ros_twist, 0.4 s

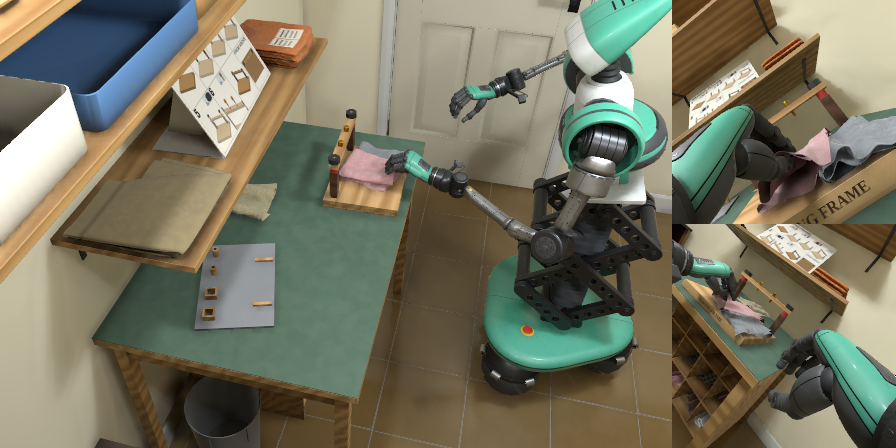R 440 -226 94, 49 31 -81, 69 44 58, 29, tips 15 25 124, 21 69 125, 4 69 125, -12 70 122, -27 71 109. L 614 86 75, 84 -14 -52, -51 10 -85, 0, tips 15 -39 125, 22 -52 126, 4 -51 126, -12 -47 121, -28 -49 109. Base. Camera 368 1669 1286, 19 -71 -67, -97 -26 0

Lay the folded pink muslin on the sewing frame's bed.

right_twist: {linear: {x: 0.000, y: 0.000, z: 0.000}, angular: {x: 0.00, y: 0.00, z: 0.00}}
right_gripper: {position: 0.029}
right_thumb: {thumb_x: 0.000, thumb_y: 0.000, thumb_z: 0.000}
right_index: {index_x: 0.000, index_y: 0.000, index_z: 0.000}
right_middle: {middle_x: 0.000, middle_y: 0.000, middle_z: 0.000}
right_ring: {ring_x: 0.000, ring_y: 0.000, ring_z: 0.000}
right_little: {little_x: 0.000, little_y: 0.000, little_z: 0.000}
left_twist: {linear: {x: 0.009, y: 0.005, z: -0.017}, angular: {x: 0.00, y: 0.00, z: 0.00}}
left_gripper: {position: 0.000}
left_thumb: {thumb_x: 0.000, thumb_y: 0.000, thumb_z: 0.000}
left_index: {index_x: 0.000, index_y: 0.000, index_z: 0.000}
left_middle: {middle_x: 0.000, middle_y: 0.000, middle_z: 0.000}
left_ring: {ring_x: 0.000, ring_y: 0.000, ring_z: 0.000}
left_little: {little_x: 0.000, little_y: 0.000, little_z: 0.000}
cmd_vel: {linear: {x: 0.000, y: 0.000}, angular: {z: 0.000}}
